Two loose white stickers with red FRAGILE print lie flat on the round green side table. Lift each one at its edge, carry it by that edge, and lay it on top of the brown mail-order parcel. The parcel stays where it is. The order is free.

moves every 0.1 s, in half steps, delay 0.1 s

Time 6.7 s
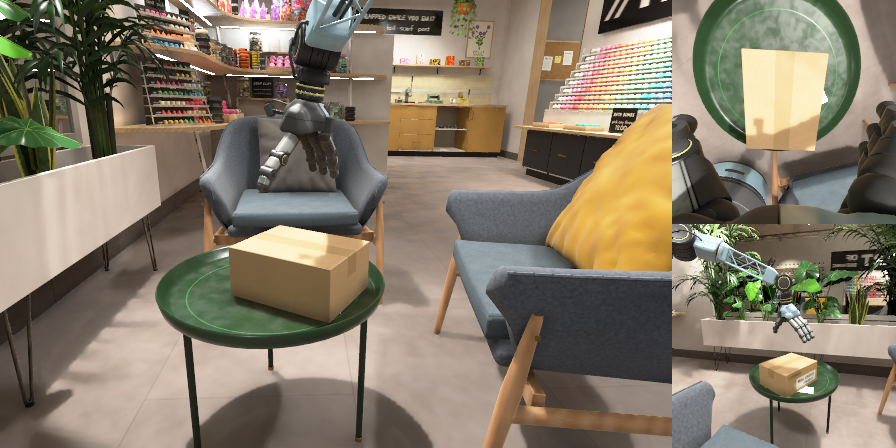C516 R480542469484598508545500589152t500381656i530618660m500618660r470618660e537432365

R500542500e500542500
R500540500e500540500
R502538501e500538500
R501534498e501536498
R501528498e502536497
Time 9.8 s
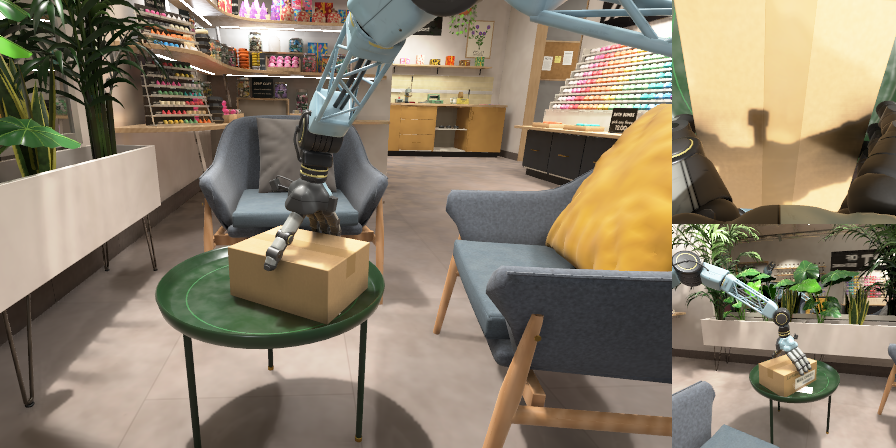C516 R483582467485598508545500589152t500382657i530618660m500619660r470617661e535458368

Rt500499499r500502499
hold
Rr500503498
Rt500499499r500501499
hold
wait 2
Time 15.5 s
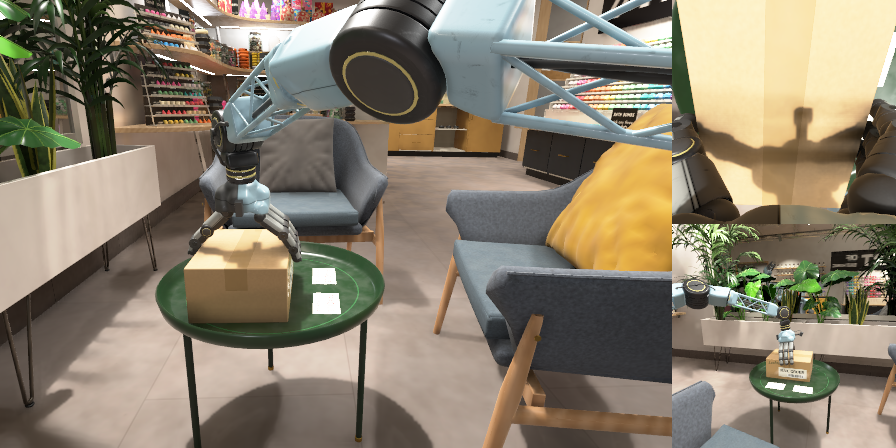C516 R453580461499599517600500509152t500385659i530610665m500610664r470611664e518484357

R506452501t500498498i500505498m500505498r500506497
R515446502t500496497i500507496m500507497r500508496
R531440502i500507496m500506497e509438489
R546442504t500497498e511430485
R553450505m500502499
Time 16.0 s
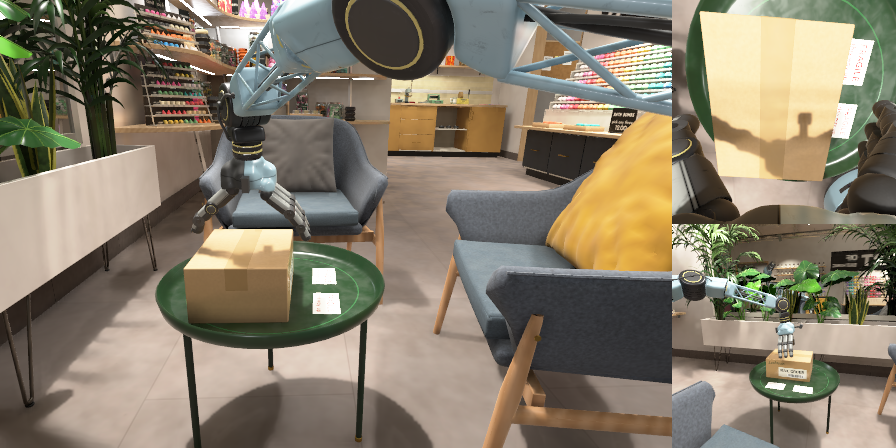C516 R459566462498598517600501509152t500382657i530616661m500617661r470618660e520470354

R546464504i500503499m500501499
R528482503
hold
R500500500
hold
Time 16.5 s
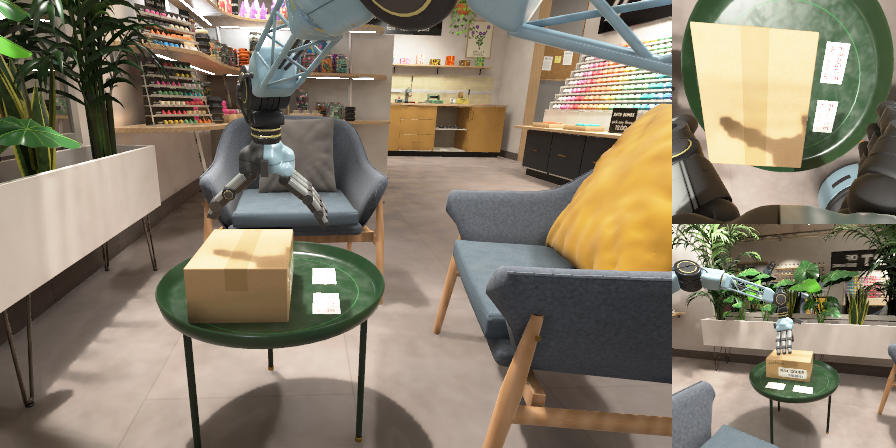C516 R466561462498598517600500509152t500381656i530619660m500618660r470618660e521463352

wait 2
Rt500500501i500500499m500499501
Rt500507507i500502499m500493506r500502499
Rt500516513i500503498m500483512r500501500
Rt500524517i500504499m500476515r500504499
Rt500522515i500501500m500479513r500501501
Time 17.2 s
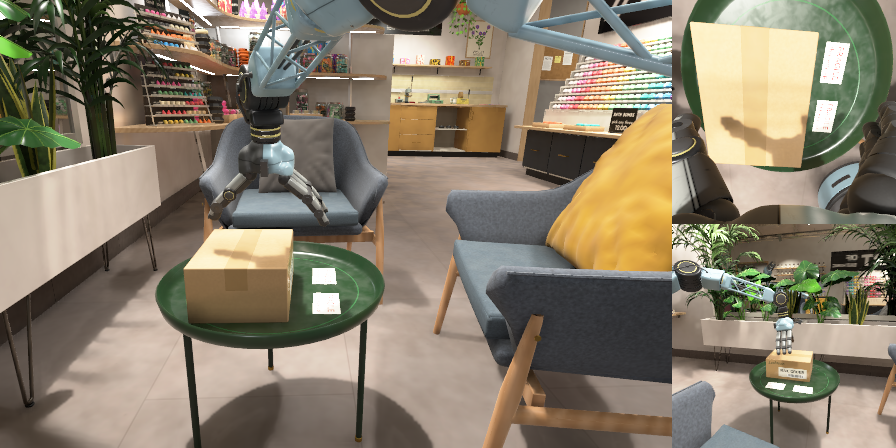C516 R466561462498598517600500509152t500389664i530621659m500608668r470620659e521464352

Ri500502499m500486508r500502499
Rt500508505r500502498
Ri500502498
hold
R507500495498492499500t500504500m500496500
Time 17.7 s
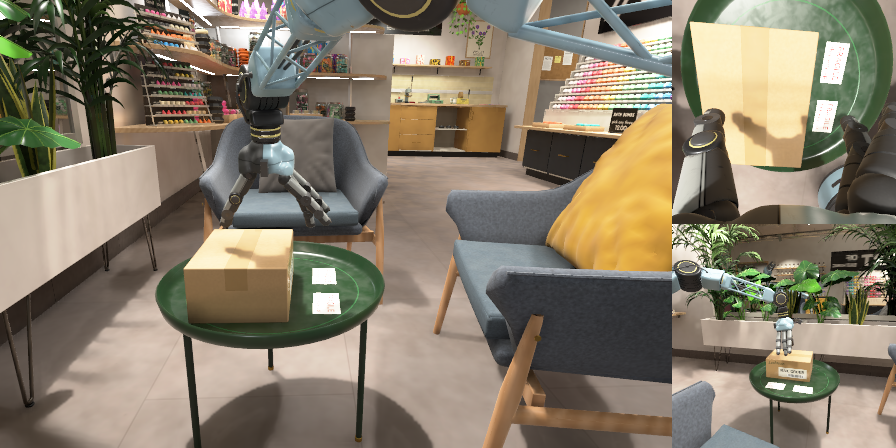C516 R466561462498598517600500509152t500406676i530624657m500591678r470624657e521464352

R520504489498478496500t500507500m500493500
R532504484498466496500t500510500m500490500
R534506481495462497500t500511499m500490499
R534506481495464497500t500510499m500490499
R534508481496464495500t500508500m500490500
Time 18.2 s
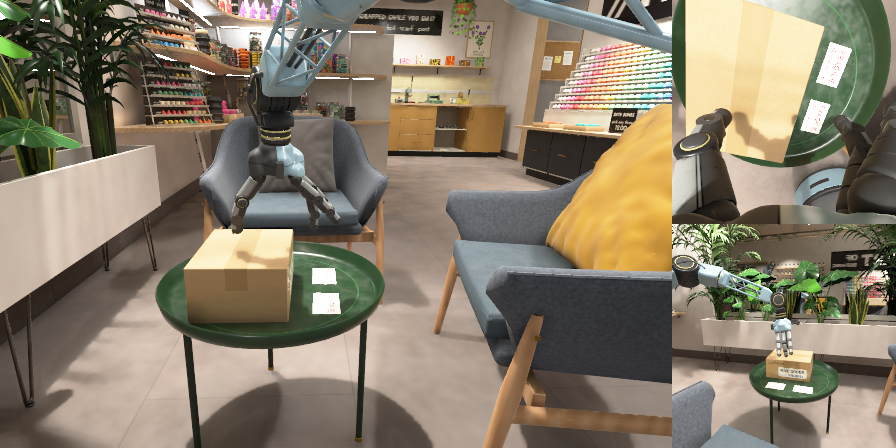C516 R471562459497599515595499530139t500417676i530624657m500580679r470625657e523457350

R534506481496464495500t500507500m500490500
R534506481496464495500t500506500m500489500
R533506483496464495500t500507500m500488500
R534506481496464495500t500507500m500488500
R535506484496464495500t500508500m500488500
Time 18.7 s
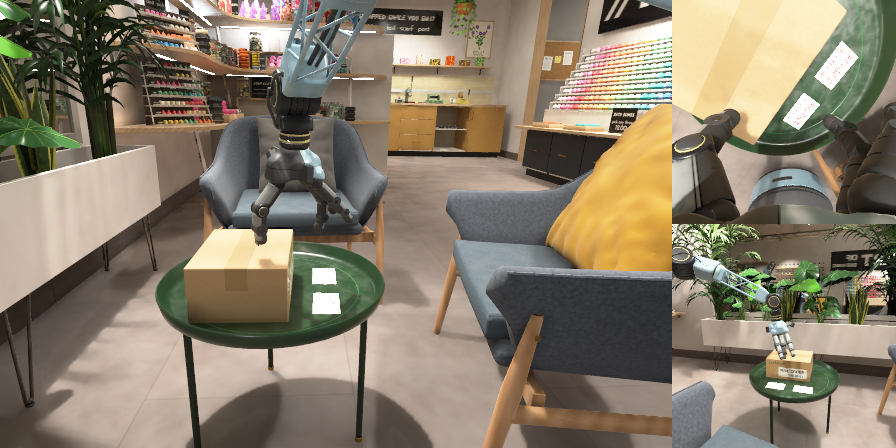C516 R480564454496599510579497561112t500428676i530625657m500564678r470625657e527449350

R534506481495464497500t500508500m500488500
R533506483495464497500t500509500m500488498
R534506481496462495500t500509500m500488493e508484498
R533508483496462495500t500509500m500489488e502490492
R533508480496464495500t500509500m500489485
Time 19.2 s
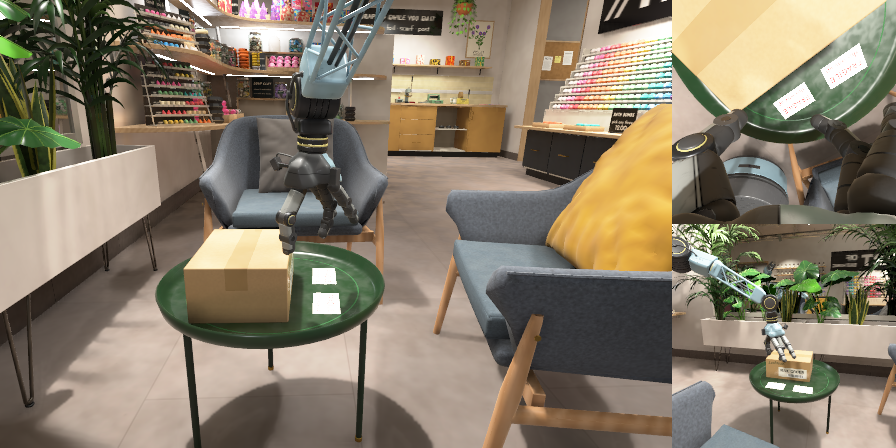C516 R490566449497600505553498584083t500438676i530625657m500545676r470625657e531442351

R535510484496464495500t500509499m500490488
R533514483496464495500t500509498m500490494
R531526483498468496500t500510493m500490498
R529544482497476498500t500511488m500494499
R521570487497486498500t500511484m500496499
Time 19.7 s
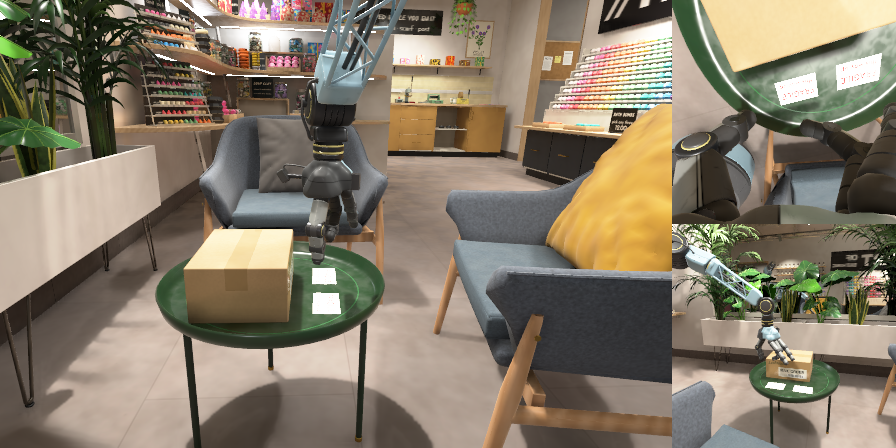C516 R498570444499600501523499597054t500451674i530625657m500529661r470625657e534438351

R512592495t500511487m500498500
R504594498t500510492
R501582498t500508497
R500554500502500501500t500506500
R500526500t500498503
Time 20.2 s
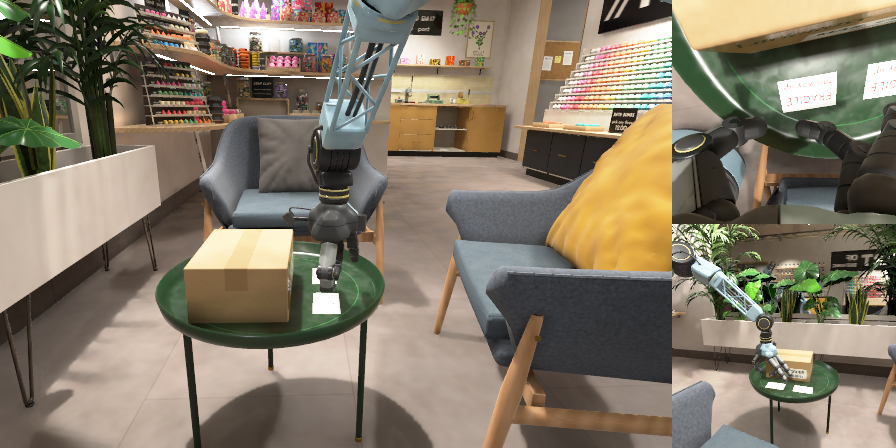C516 R502591442501600499516501599033t500468657i530625657m500525660r470625657e531449357

R500504500t500504501
Rt500503500
hold
hold
R500524504500498500500
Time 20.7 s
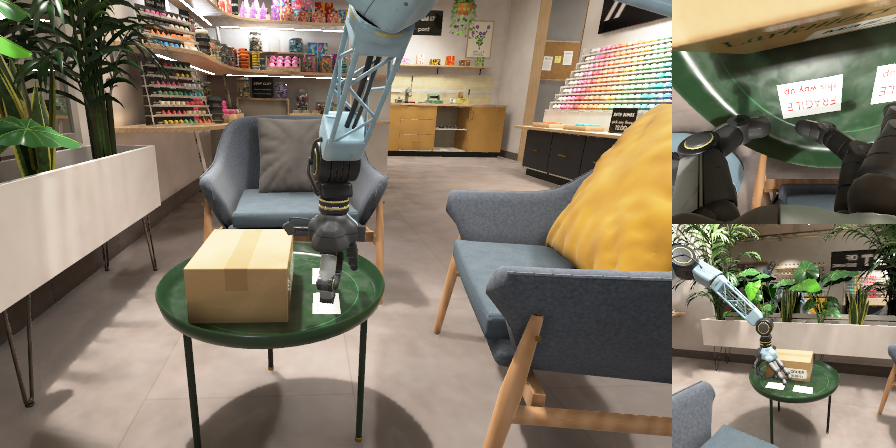C516 R501595442500600500516500599029t500472658i530625657m500524660r470625657e531451358

R500550507500496500500
R501560505
R501548503
R500538500
R500528500
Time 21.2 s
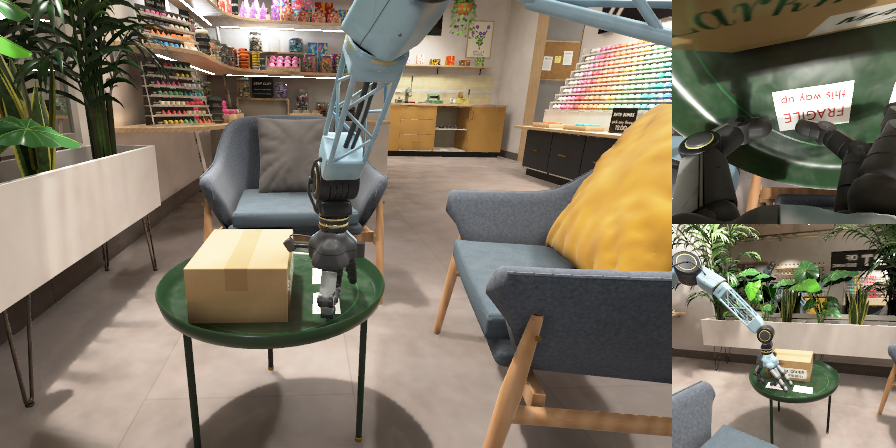C516 R502605443500600500515500599028t500473658i530625657m500524660r470625657e530458361

Rt500499501m500500501
R500518500t500501500i500497503m500496499r500497503
Rt500504500i500494505m500492498r500493506
Rt500507499i500493506m500489497
Ri500492506m500492498r500493506
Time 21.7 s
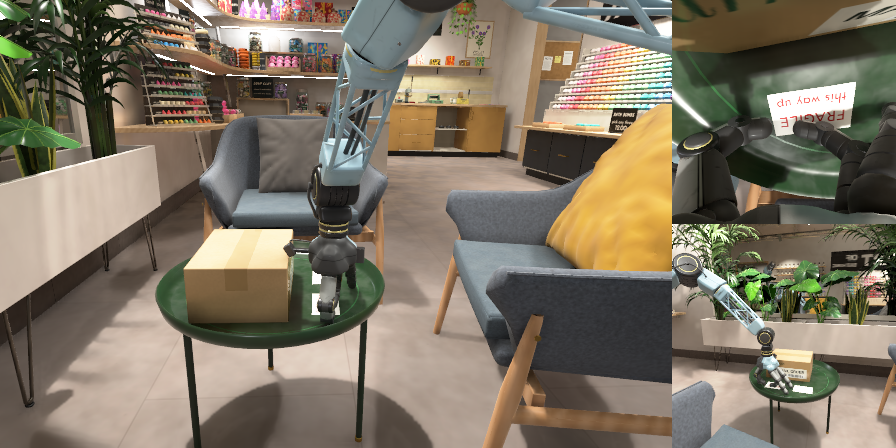C516 R501607443500600500514500599020t500475655i530622659m500518657r470623659e530459362

Rt500497504i500502499m500508504r500502498
Rt500497504i500503497m500504504
R502516497t500500504m500500504
Rt500502504m500499504
R502516497m500499503
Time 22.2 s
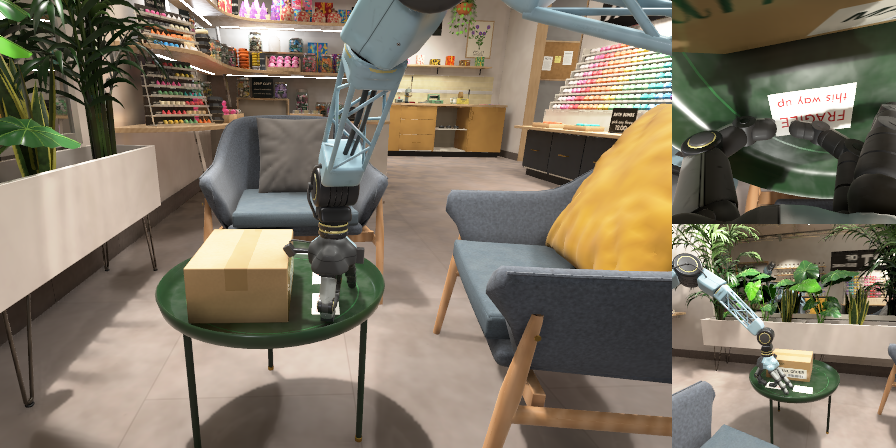C516 R501607443500600501515499599013t500479654i530622659m500516657r470624657e529459362

R502516497t500503503i500503497m500498503
Rt500503502
R501520498t500503502m500497502
R501518498t500503502m500502502
hold
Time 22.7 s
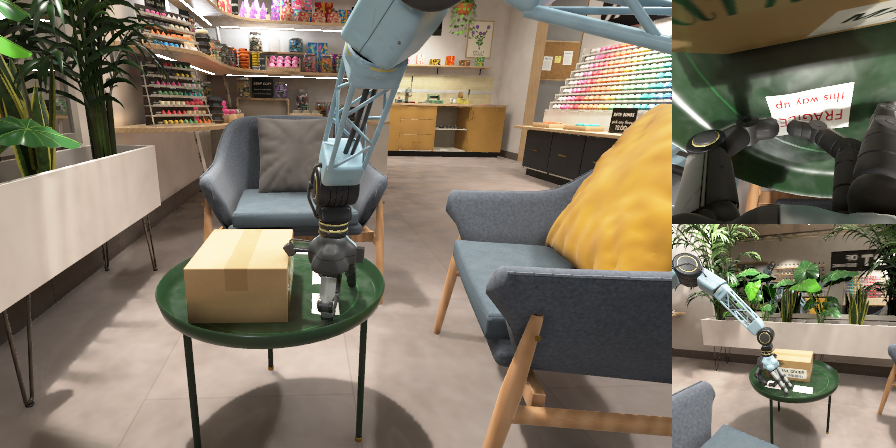C516 R501607443500600500514500599007t500482656i530621660m500513658r470624657e530459362

R502520497t500503502
hold
R503518499t500502502
R503514499t500502502m500502502
R503510499t500502502
R503502499t500502502
R503494499t500502502
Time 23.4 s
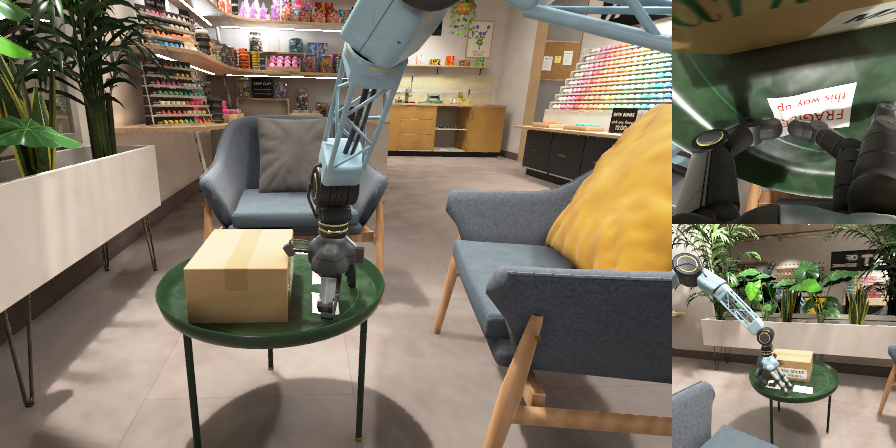C516 R501607443500600500515500599005t500486656i530621660m500515658r470624657e529459362

R502482501t500503501
R500464500t500504501
R500446500
R501434498t500504500
R501440498t500504500
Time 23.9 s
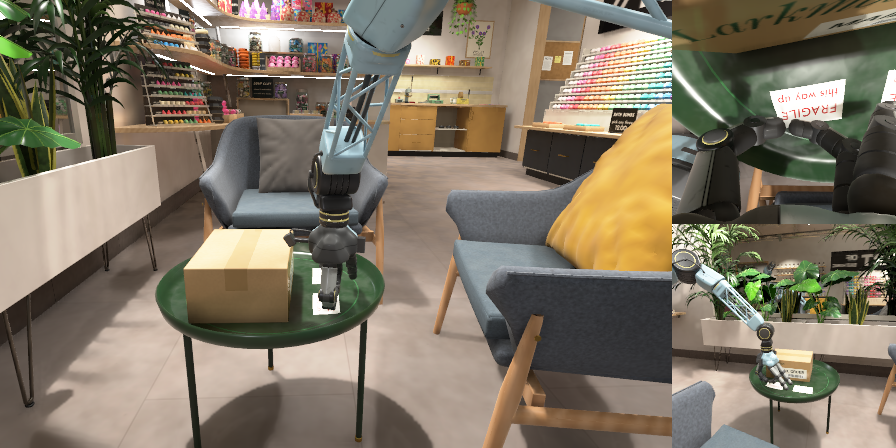C516 R502600443500600500515500599002t500490658i530620661m500516660r470624657e531454360

R500466500t500500499m500498499
Rt500507495i500502499m500486493r500495504
Rt500513490i500498502m500476485r500493506
Rt500515489i500493505m500474483r500493506
Rt500511492i500492506m500481488r500492506
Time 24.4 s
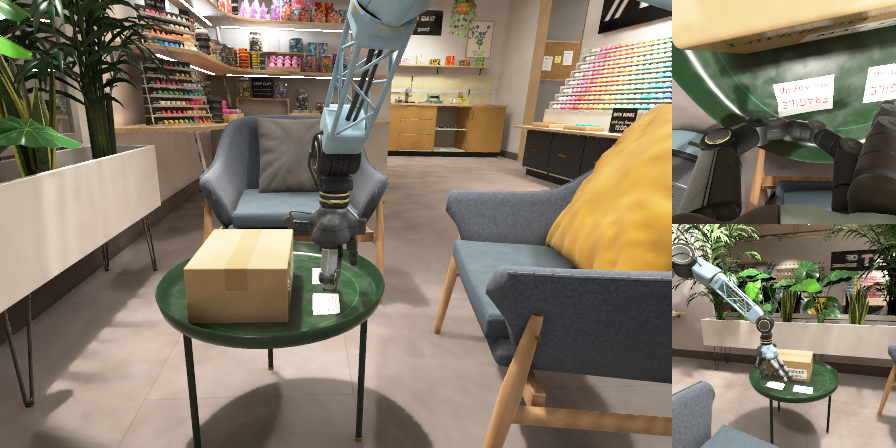C516 R502592443500600500515500599000t500494656i530621661m500511658r470621660e532449358

Rt500507495i500492506m500487492r500492506
Rt500503497i500492505m500493496r500492506
Rt500499499i500492505m500499499r500492505
Rt500496501i500492505m500503501r500492505
Ri500492505m500503501r500492505
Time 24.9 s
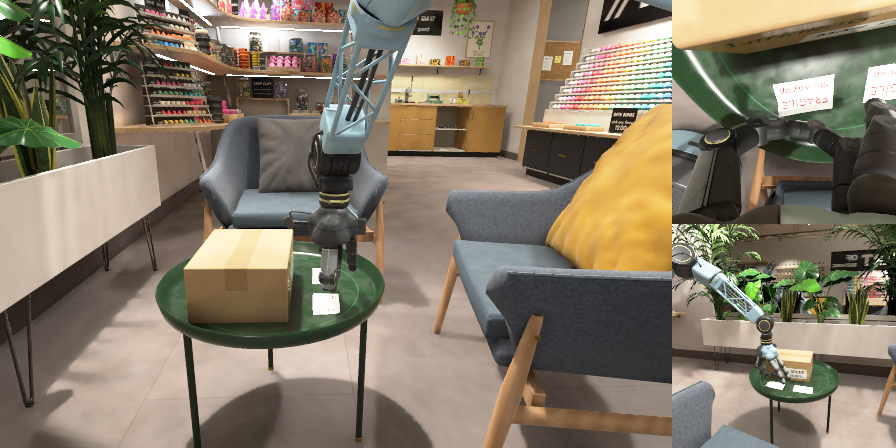C516 R502592443500600500515500599000t500493656i530607670m500512658r470608669e532449358

Ri500497502
Rt500502499i500502499m500496498r500500499
R500500500t500499500i500507495m500498499r500506496
Rt500490501i500512492m500505501r500514490
Rt500482503i500518487m500513503r500516489
